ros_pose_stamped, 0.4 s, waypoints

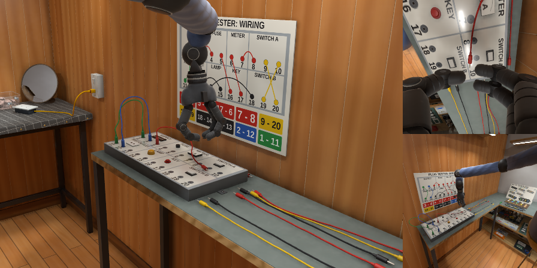R 861 -71 139, 4 -12 -99, 100 -7 5, 13, tips 0 -19 159, 15 17 160, -15 17 160. Base. Camera 245 -1148 546, 47 83 -30, 87 -49 1
pose: {position: {x: 0.8613, y: -0.0714, z: 0.1390}, orientation: {x: 0.730, y: 0.680, z: -0.026, w: 0.060}}
gripper: {position: 0.0132}
thumb: {thumb_x: 0.0000, thumb_y: -0.0186, thumb_z: 0.1585}
index: {index_x: 0.0152, index_y: 0.0172, index_z: 0.1598}
middle: {middle_x: -0.0152, middle_y: 0.0170, middle_z: 0.1599}
base: {forward: 0.0000, left: 0.0000, turn_left: 0.000}

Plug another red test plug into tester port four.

pose: {position: {x: 0.8663, y: -0.0636, z: 0.0737}, orientation: {x: 0.729, y: 0.680, z: -0.034, w: 0.068}}
gripper: {position: 0.0142}
thumb: {thumb_x: 0.0000, thumb_y: -0.0186, thumb_z: 0.1586}
index: {index_x: 0.0152, index_y: 0.0172, index_z: 0.1597}
middle: {middle_x: -0.0152, middle_y: 0.0173, middle_z: 0.1600}
base: {forward: 0.0001, left: 0.0000, turn_left: 0.001}
